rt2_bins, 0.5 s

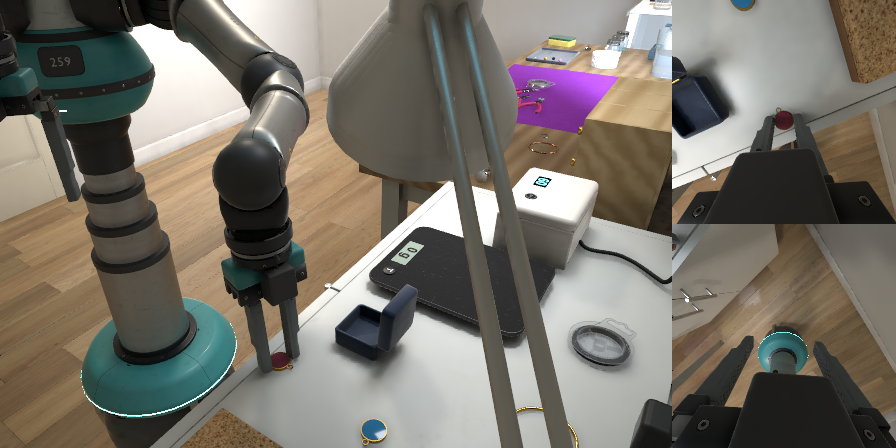R 400 30 188, 0 0 -100, 0 -100 0, 80. L 534 292 14, 7 3 -100, 43 -90 0, 26. Camera 978 299 457, -84 13 -52, 17 99 -3

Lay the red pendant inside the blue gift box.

0 128 128 128 128 128 128 0 128 129 141 128 128 123 194
